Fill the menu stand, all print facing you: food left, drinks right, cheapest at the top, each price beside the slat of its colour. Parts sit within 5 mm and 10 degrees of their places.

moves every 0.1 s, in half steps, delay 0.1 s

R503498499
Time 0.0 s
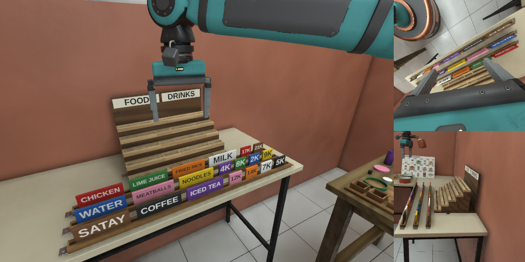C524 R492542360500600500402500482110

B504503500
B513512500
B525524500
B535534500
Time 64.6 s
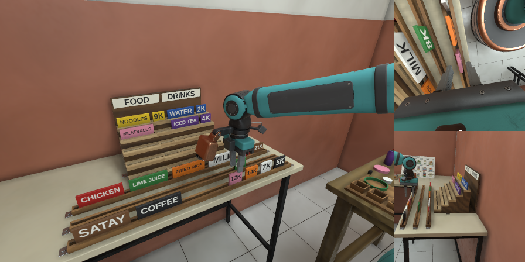C524 R535603394500600501546501411032

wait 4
R500498500
hold
hold
R498526499
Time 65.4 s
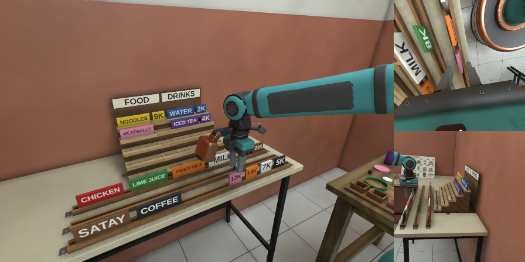C524 R535603395500600500546500411032

R498550499
R498560499
R498544499
R501524498500500500500
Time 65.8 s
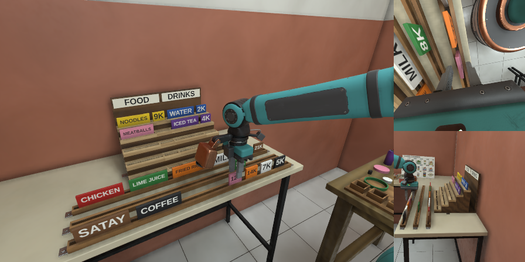C524 R534611395500600500546500411032

hold
hold
R501498498500500500468
hold
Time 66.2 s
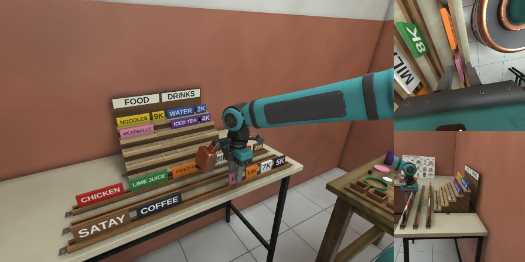C524 R534612395500600500546500411026

hold
hold
R501494498
R501478498
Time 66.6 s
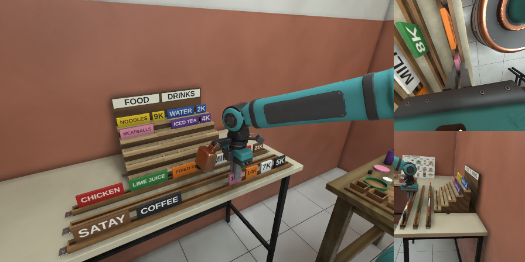C524 R534612395500600500546500411007

R497460501
R477446517
R453440536
R424442557
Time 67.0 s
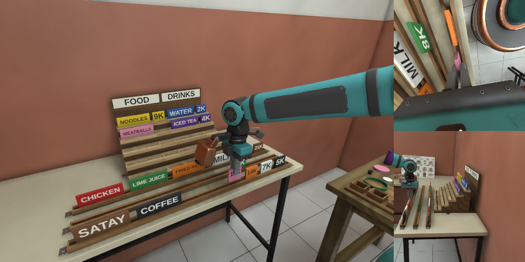C524 R532605397500600500546500411007

R405444572
R396446579
R393446582
R393446582
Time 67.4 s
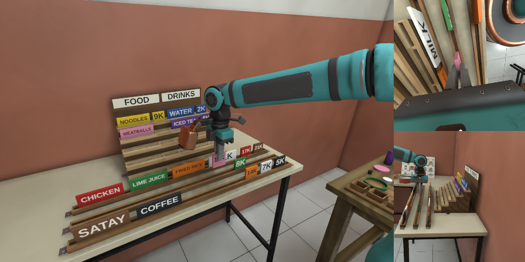C524 R518598407501600500546500411007

R393446582
R393448582
R393448582
R393448582
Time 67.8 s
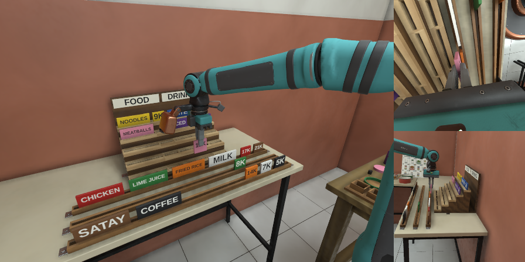C524 R498588422500600500546500411007

R393446582
R393446582
R393446582
R395446583
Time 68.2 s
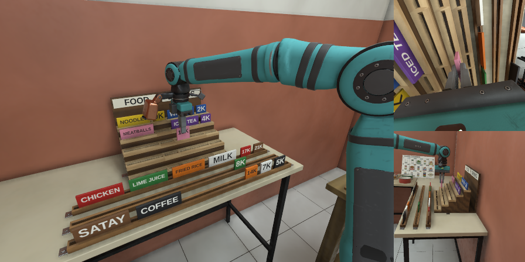C524 R480580435500600500546500411007

R396442581
R402430575
R414424566
R441462544
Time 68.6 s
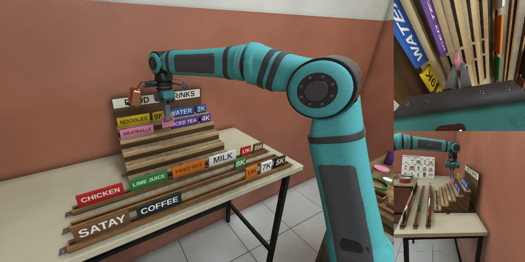C524 R466572446500600500546500411007

R469514525
R491554507
R500564500
R503546499
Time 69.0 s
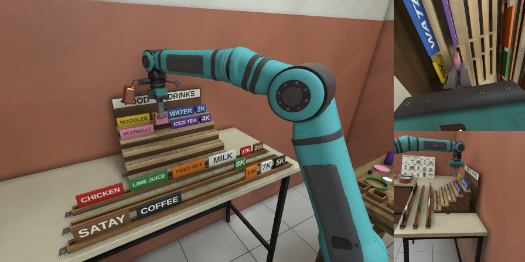C524 R460575451500600500546500411007

hold
hold
hold
hold
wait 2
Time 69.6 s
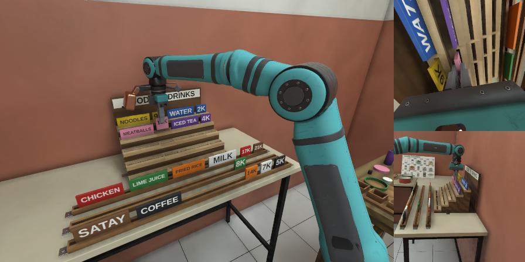C524 R460578451500600500546500411007

R503496497
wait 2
R503502497499500502500
R505510498
R505520498
R503526497
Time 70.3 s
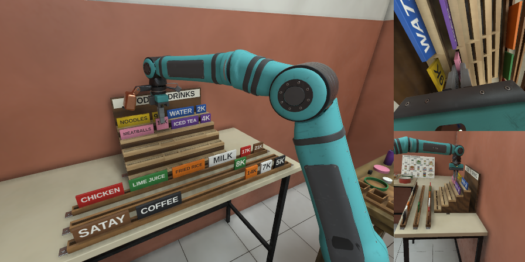C524 R460579451500600500546500411007

R503524497
R501518496502500501514
hold
R503500499
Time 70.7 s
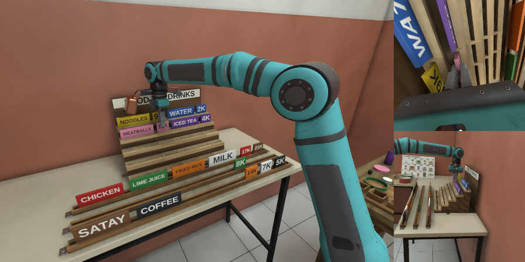C524 R460583451500600500546500411021

hold
R502494501
R503474499
R503448497
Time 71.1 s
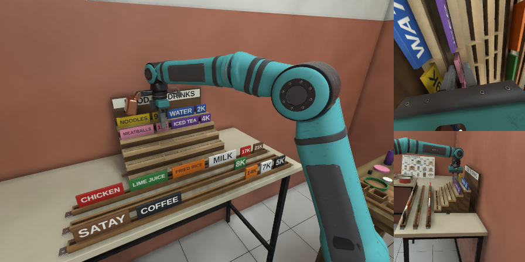C524 R460583451499600501546501411021

R507422492
R513412481500500500511
R532432459
R551464431
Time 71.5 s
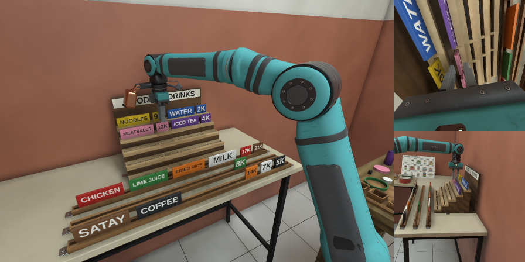C524 R461572449499600501546501411032

R566508413
R571542407
R569564410
R569574412
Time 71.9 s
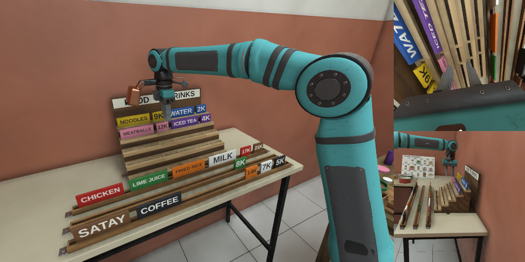C524 R471574437499600501546501411032

R569574410498500499500
R569574410
R570570408
R567566410
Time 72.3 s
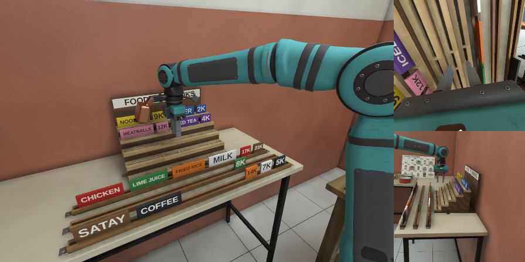C524 R480585425500600500546500411032

R558560423
R545556442
R527556467
R513554483
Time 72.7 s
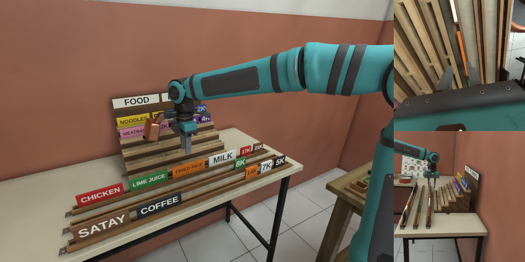C524 R490595412500600500546500411032

R505540493
hold
hold
hold
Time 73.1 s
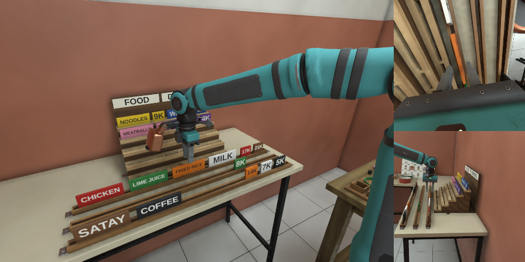C524 R491603410500600500546500411032

hold
R502524501
R502548501
R502556501
R503544499
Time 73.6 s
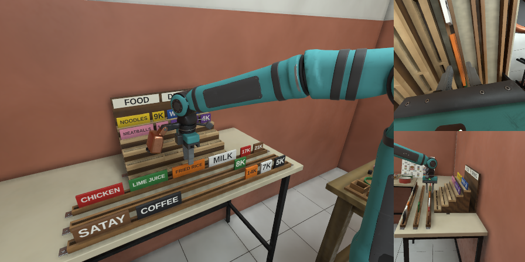C524 R491607410500600500546500411032

R503522499
hold
R501500498
R501498498502500501468
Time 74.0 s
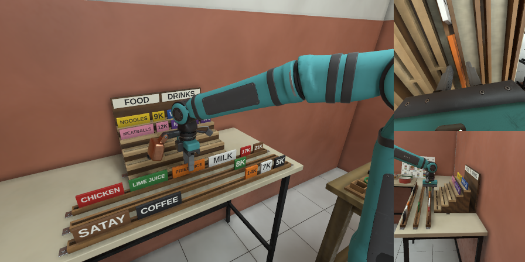C524 R491612410500600500546500411032

hold
hold
R503496499500500500500
R503494499
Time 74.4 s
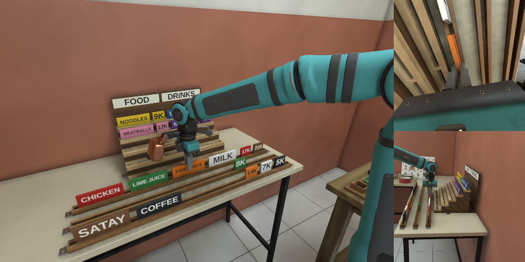C524 R491612410500600501546501411007

R503478499
R501456498
R496428500
R486406503
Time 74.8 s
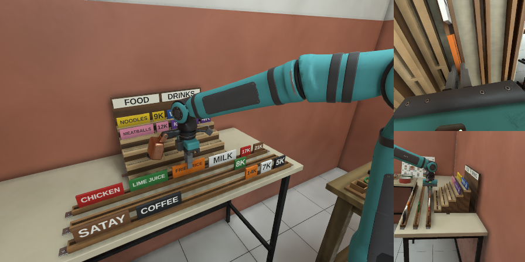C524 R491610410500600500546500411007

R459398513
R432400524
R402420534
R383442540
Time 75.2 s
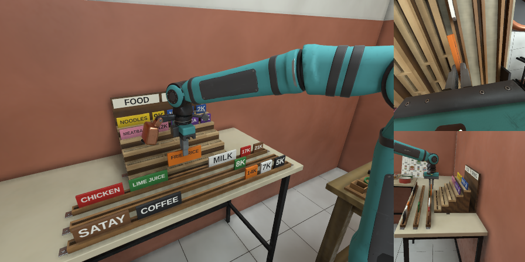C524 R484593413500600500546500411007

R372462542
R366472545
R366476546
R368476545
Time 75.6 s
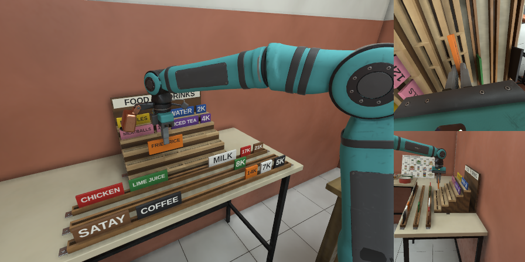C524 R463587420500600500546500411007

R378472542
R393472535
R429494525
R464522512
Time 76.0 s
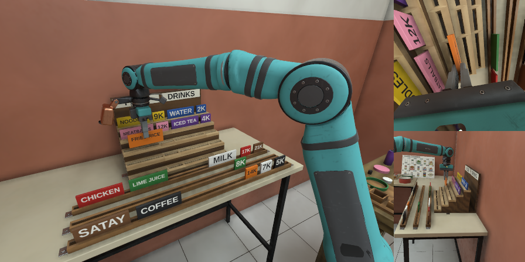C524 R444583426500600500546500411007

R490530503
hold
hold
hold
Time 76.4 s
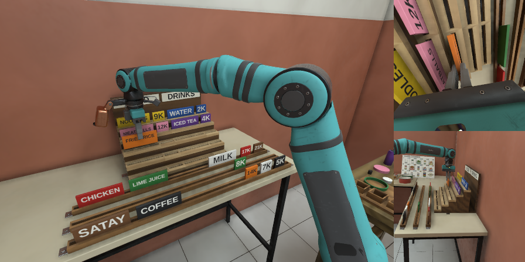C524 R441587427500600500546500411007

hold
R501506498
R501514498
R501524498
R501528496
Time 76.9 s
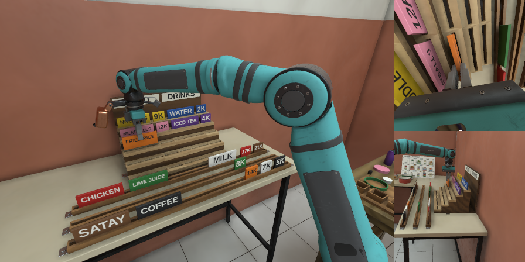C524 R441588427500600500546500411007

R503524497
R503516499499500502514
R503508499
hold
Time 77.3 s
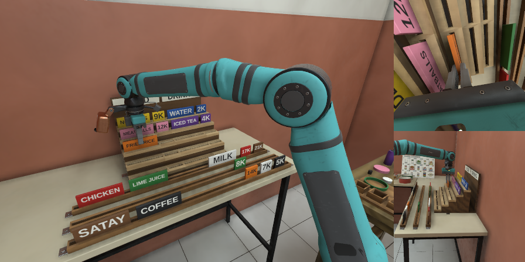C524 R441592427500600500546500411008

hold
R503492499
R503472499
R503446499
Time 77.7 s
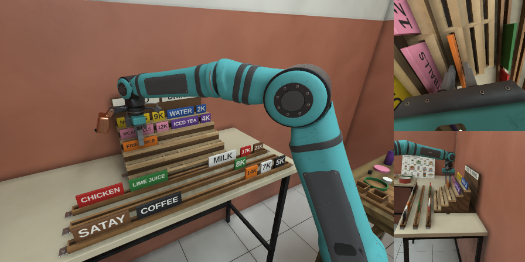C524 R441593427499600500546500411021

R505418493
R508406484500500500511
R521410454
R534430425
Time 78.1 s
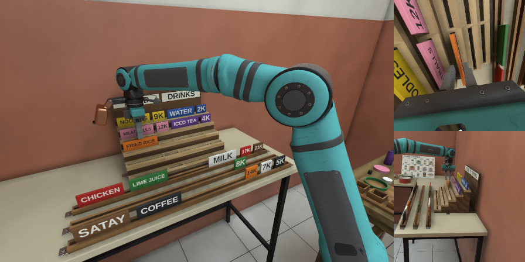C524 R441581426499600500546500411032

R548470398
R555506384
R557536380
R555548380
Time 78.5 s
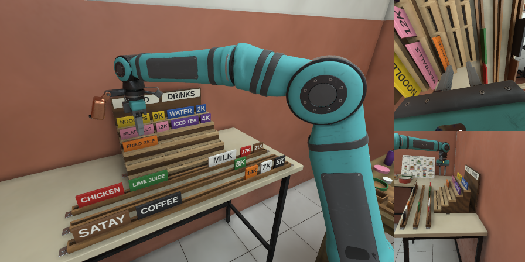C524 R448577411499600500546501411032

R557552380
R557552380501500498500
R557552380
R557552380
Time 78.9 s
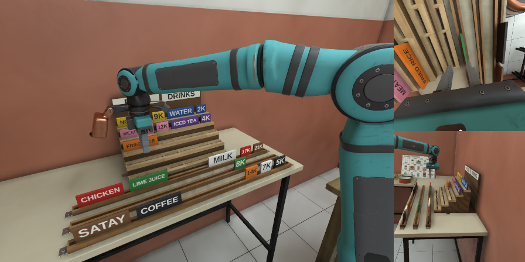C524 R457585392500600501546501411032

R557552380
R557548380
R555542386
R549536395
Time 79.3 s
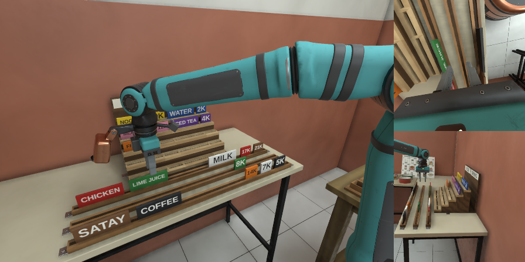C524 R466594373500600501546501411032

R536540426
R522546459
R507538486
hold
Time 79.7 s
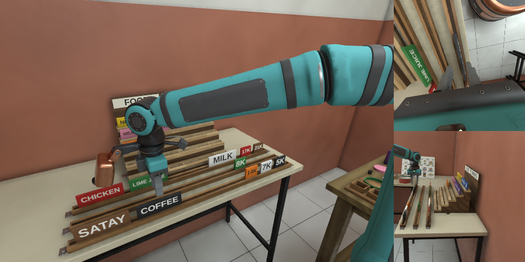C524 R471601362500600501546501411032

hold
R503498499
hold
hold
R503526499
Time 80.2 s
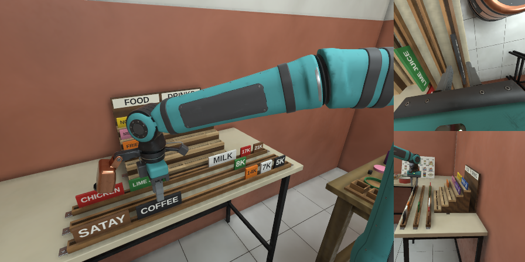C524 R471603362500600500546500411032

R501550498
R503558499
R501544498
R503522499
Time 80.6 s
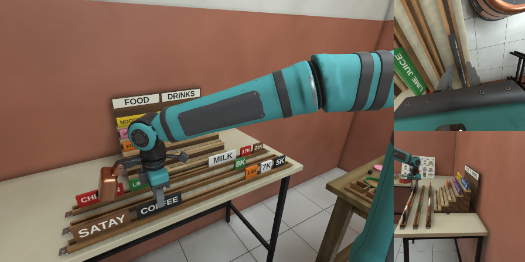C524 R471611362500600500546500411032

R503508499499500502500
hold
R503498499499500502468
R503498499500500500500
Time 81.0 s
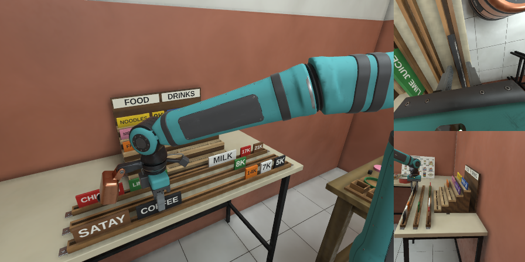C524 R471612362500600500546500411024

hold
hold
R501494498
R501478498
R503460503
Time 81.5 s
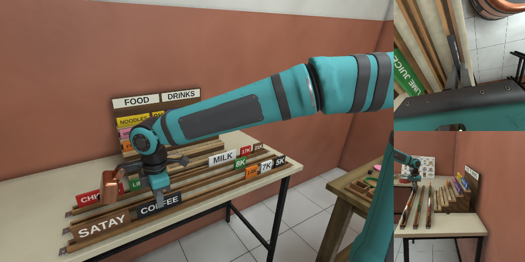C524 R471612362500600500546500411007

R509448527
R517446559
R523452594
R527458617
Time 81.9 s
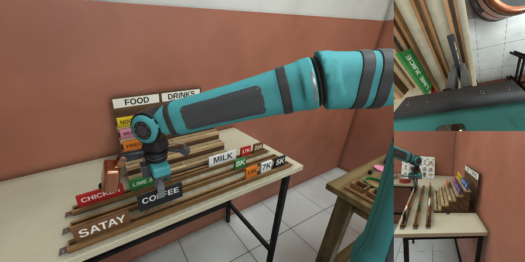C524 R473604369500600500546500411007

R530462628
R532464633
R531464635
R533464636
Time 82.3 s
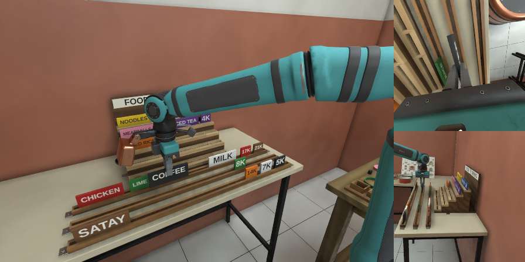C524 R477598390500600499546500411007

R531464635
R531466635
R532466633
R531466635
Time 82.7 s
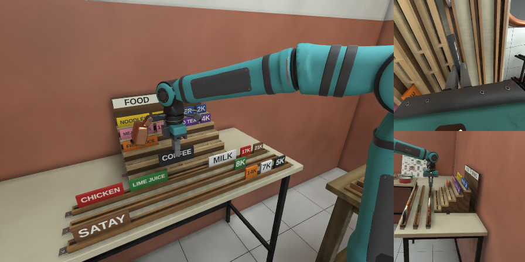C524 R482593412500600500546500411007

R532466633
R533464636
R532464633
R533462631
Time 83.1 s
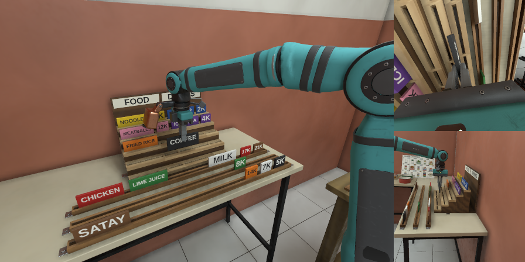C524 R486588433500600500546500411007

R530460622
R527462606
R519490571
R510518536
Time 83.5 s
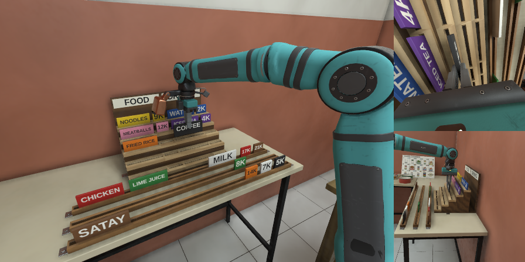C524 R490583452500600500546500411007

R505530510
hold
hold
hold
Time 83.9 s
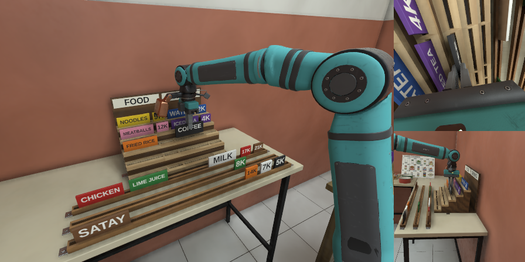C524 R491587453500600500546500411007

hold
R501504498
R500512500
R500522500
R503528499
R503524499
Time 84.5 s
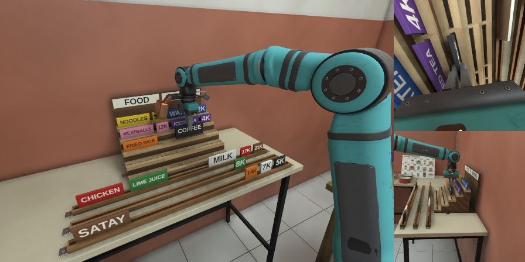C524 R490589453500600500546500411007

R503518497499500502514
hold
hold
R503498499500500500500
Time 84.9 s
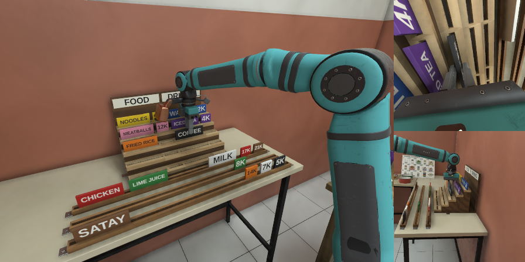C524 R490593453499600500546500411021

R501494498
R501474498
R503448499
R508418496
